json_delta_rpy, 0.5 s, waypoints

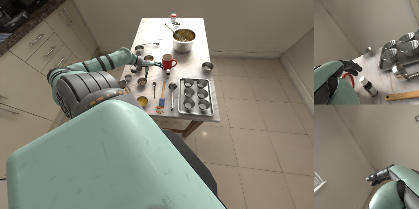R 495 54 1396, 50 83 -25, 85 -53 -8, 81, tips 13 -10 103, 18 89 104, 3 90 105. L 333 460 911, 16 -28 -95, -95 21 -22, 81, tips 13 24 95, 18 -102 96, 3 -103 97. Head 52 60. Camera 64 54 1417, 25 39 -89, 78 -62 -5

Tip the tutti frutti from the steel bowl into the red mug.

{"right": {"position": {"x": -0.1, "y": -0.1, "z": 0.1}}, "left": {"position": {"x": 2.3, "y": 54.2, "z": 6.9}, "rotation": {"roll": -12.8, "pitch": -3.5, "yaw": 29.9}, "thumb": {"thumb_x": 0.0, "thumb_y": -0.3, "thumb_z": 0.1}, "index": {"index_x": 0.0, "index_y": -0.1, "index_z": -0.1}, "middle": {"middle_x": -0.3, "middle_y": 0.1, "middle_z": -0.2}}, "head": {"pan": -0.1, "tilt": -0.1}}
